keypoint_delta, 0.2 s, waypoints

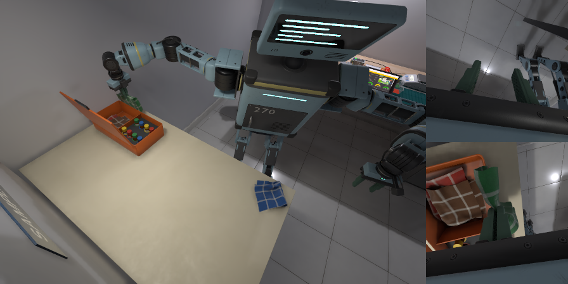R -459 672 935, 5 99 9, 54 -10 84, 3. L 660 680 399, 3 100 6, -93 0 36, 54. Base. Camera 831, 4 74 67, 100 -6 0

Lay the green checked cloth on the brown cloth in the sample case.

R489508482503500508498500501 B500500500
